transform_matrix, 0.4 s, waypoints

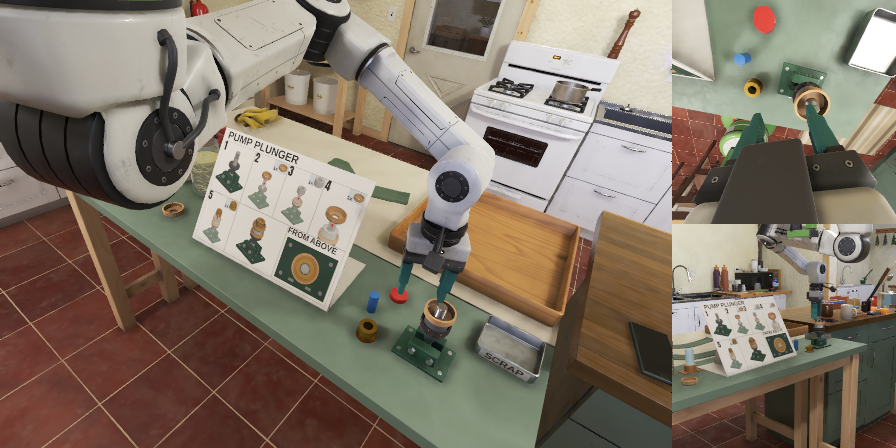R 644 -263 168, 0 0 -100, 29 -96 1, 60. Base. Camera 159 -294 609, 75 33 -58, 47 -88 11
matrix: 0.956 0.295 0.003 0.644 0.295 -0.956 -0.005 -0.263 0.001 0.005 -1.000 0.168; gripper: 0.060
base: 0.000 0.000 0.000

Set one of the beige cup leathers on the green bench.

matrix: 0.955 0.295 0.003 0.652 0.295 -0.955 -0.007 -0.307 0.001 0.007 -1.000 0.147; gripper: 0.071
